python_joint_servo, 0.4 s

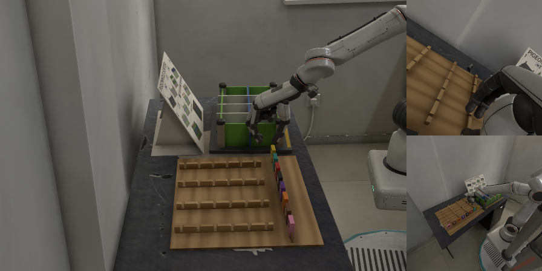R joints -21 -13 127 -38 35 33, 540 148 148, 7 -1 -100, 100 0 7, 29, tips 21 42 177, 33 92 178, 9 92 177, -14 58 93, -30 55 84. Torso joints 336. Base. Camera 462 1778 941, 16 -89 -43, -99 -16 -3
arm.servo_j([-0.371, -0.218, 2.208, -0.661, 0.609, 0.568])
arm.gripper.move(0.029)
arm.move_thumb(0.021, 0.042, 0.177)
arm.move_index(0.033, 0.092, 0.178)
arm.move_middle(0.009, 0.092, 0.177)
arm.move_ring(-0.014, 0.058, 0.093)
arm.move_little(-0.030, 0.055, 0.084)
torso.move(0.336)
base.move(0.000, 0.000, 0.000)

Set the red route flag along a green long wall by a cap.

arm.servo_j([-0.411, -0.270, 2.300, -0.521, 0.515, 0.421])
arm.gripper.move(0.028)
